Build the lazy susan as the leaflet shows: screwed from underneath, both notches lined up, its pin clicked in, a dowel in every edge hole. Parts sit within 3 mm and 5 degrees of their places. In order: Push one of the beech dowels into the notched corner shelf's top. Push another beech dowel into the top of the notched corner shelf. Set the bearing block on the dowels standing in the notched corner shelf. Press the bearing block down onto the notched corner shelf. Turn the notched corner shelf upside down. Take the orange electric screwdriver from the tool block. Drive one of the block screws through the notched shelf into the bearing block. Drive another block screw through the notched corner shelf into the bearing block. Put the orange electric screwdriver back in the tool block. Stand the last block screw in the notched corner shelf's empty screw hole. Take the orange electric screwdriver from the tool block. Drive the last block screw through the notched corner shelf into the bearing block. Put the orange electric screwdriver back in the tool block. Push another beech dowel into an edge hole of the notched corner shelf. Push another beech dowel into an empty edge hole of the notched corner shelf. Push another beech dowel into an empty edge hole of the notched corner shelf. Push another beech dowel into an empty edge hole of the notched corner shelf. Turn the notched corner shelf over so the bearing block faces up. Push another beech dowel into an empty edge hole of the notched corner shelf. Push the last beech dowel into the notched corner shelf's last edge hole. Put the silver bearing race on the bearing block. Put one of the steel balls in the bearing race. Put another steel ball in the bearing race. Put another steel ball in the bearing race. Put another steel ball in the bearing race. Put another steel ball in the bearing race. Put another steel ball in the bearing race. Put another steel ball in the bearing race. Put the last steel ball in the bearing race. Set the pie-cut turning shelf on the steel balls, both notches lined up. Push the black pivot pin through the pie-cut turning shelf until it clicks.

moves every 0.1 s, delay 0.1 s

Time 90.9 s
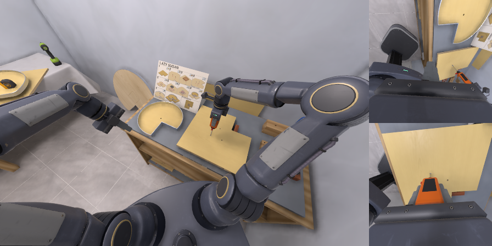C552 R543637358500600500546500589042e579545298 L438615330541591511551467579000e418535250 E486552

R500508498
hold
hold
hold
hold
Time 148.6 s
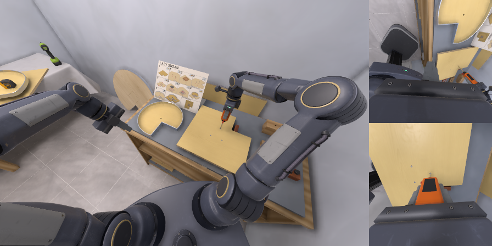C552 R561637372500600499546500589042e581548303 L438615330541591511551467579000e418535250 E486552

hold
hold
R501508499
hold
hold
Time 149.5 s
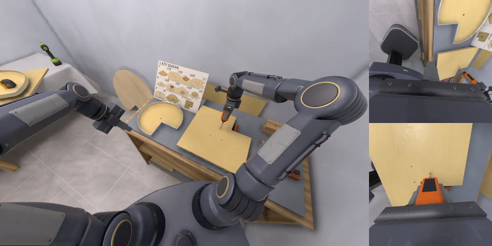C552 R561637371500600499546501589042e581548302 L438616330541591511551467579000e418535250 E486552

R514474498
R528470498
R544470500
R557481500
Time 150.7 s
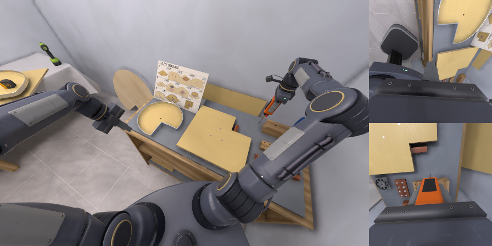C552 R623623372499600499547501588042e593556301 L438615330541591511551467579000e418535250 E486552

R558502500
R544505500
R530506499
R516503499
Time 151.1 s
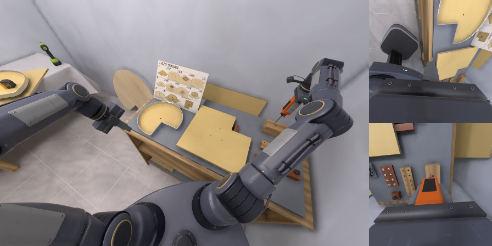C552 R647625373499600499547501588042e601572310 L438615330541591511551467579000e417535249 E486552

hold
hold
hold
hold
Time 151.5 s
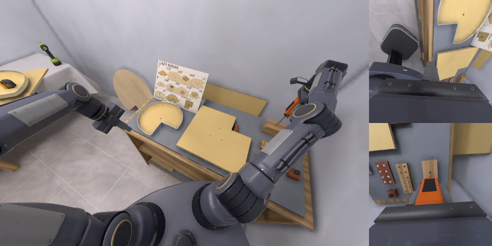C552 R651626373500600499547501588042e602576312 L438615330541591511551467579000e417535249 E486552

hold
hold
R498498498
hold
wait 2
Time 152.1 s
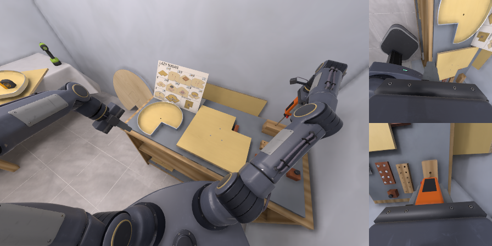C552 R651627373500600500547501588042e602576312 L438615330541591511551467579000e417535249 E486552

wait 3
R499503499
R498509498501500499500
R498512498
R499511498
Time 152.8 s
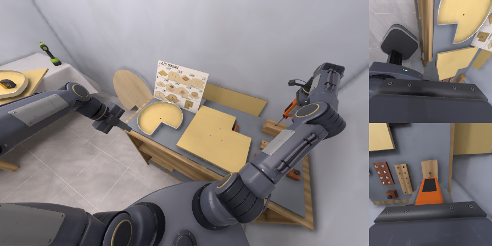C552 R651630372501600500547500588042e603575311 L438615330541591511551467579000e417535249 E486552

R499515499
R499520499
R499521499
R500520499
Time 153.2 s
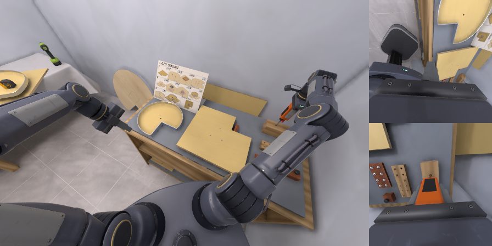C552 R651638373500600500547500588042e604575310 L438615330541591511551467579000e417535250 E486552

R500515499
R500510498
R500504498
hold
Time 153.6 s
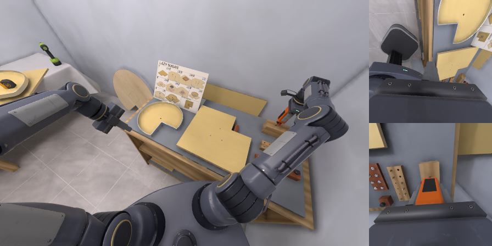C552 R651645373500600500547500588042e605577309 L438615330541591511551467579000e417535249 E486552

hold
R500498499500500499520
hold
hold
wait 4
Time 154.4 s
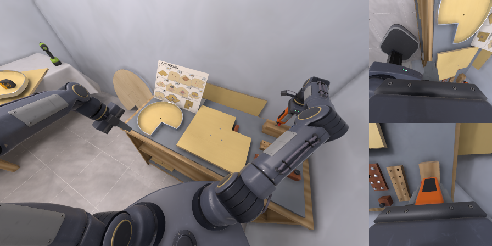C552 R651645373500600500547500588044e605577309 L438615330541591511551467579000e417535250 E486552

hold
hold
hold
R499494498
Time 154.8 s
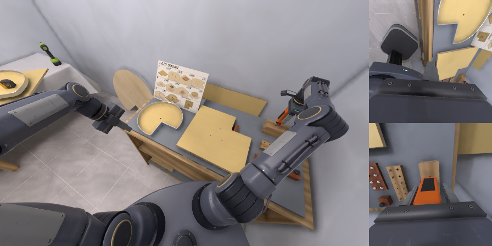C552 R651645373501600500547499588062e605576309 L438615330541591511551467579000e417535250 E486552

R499480498
R499464499
R498452499
R492451497500498500460
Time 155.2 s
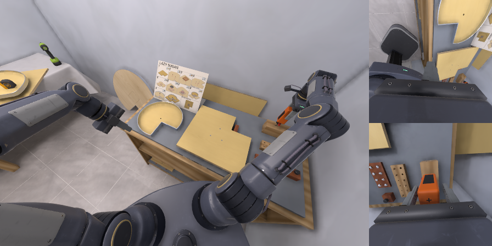C552 R651634373501600500547499588062e604575309 L438615330541591511551467579000e417535250 E486552

R477460492500495500460
R462473487500492500460
R450486482500490501500
R442495480500488501500e480460464
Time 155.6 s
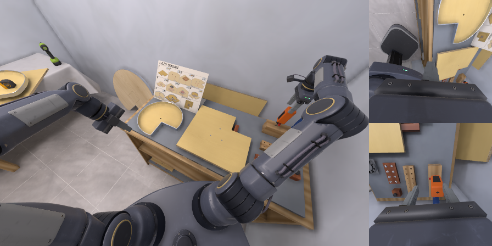C552 R639620369501600501539499592055e598563304 L438615330541591511551467579000e417535250 E486552

R439499479499488500472e478465467
R436499479499487500500
R435498479500487501500
R434499478500486501500
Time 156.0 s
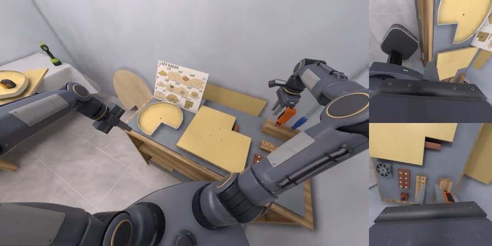C552 R613619361501600500521500598020e588547289 L438615330541591511552467579000e418535250 E486552

R436499478500487501500
R435499478500487501500
R435498478499486500500
R435498478499486500500
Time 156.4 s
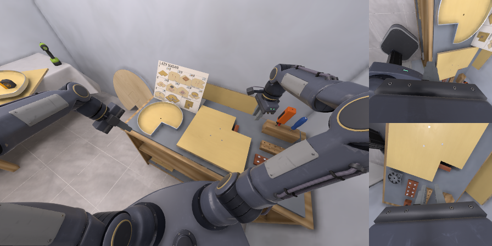C552 R586619351501600501501499600020e577538278 L438615330541591511552467579000e418535250 E486552

R438498479500487501500
R445499482500489501500
R457499486500491501500
R470499490500494501500
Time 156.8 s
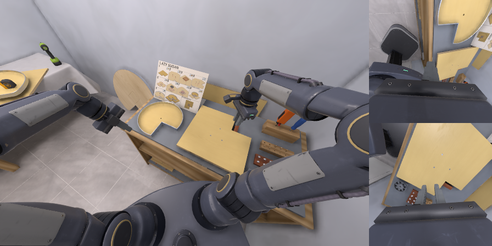C552 R561619343501600501483500599020e570534270 L438615330541591511551467579000e418535250 E486552

R485499494499497501500
hold
hold
hold
